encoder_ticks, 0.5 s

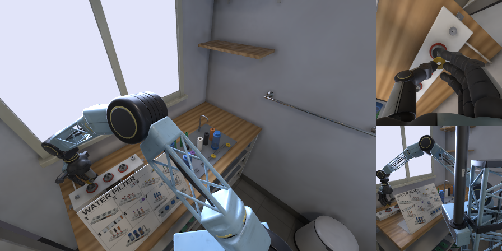R joints -44 48 24 78 -20 56 2, 479 685 930, 1 3 -100, 36 93 3, 13, tips 0 -17 174, 30 12 176, 0 19 178, -30 14 176. Torso joints 476. Base. Camera 25 195 1637, 76 -8 -64, -10 -99 0
1546,2597,2317,2939,1816,2683,2076,13,0,-17,174,30,12,176,0,19,178,-30,14,176,476,0,0,2048

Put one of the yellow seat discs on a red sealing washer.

1529,2600,2311,2949,1808,2672,2090,0,0,-12,173,30,12,176,0,14,176,-30,14,176,476,0,0,2048
